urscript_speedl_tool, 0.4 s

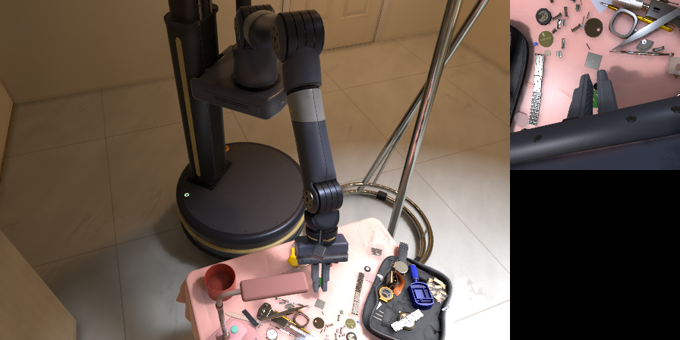R 154 795 409, 3 89 -45, -100 0 -8, 9. Camera 1448, 0 71 70, 100 0 0

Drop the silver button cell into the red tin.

speedl(in_tool([0.003, 0.004, -0.004, 0.00, 0.00, 0.00]), a=5)
rq_move(234)
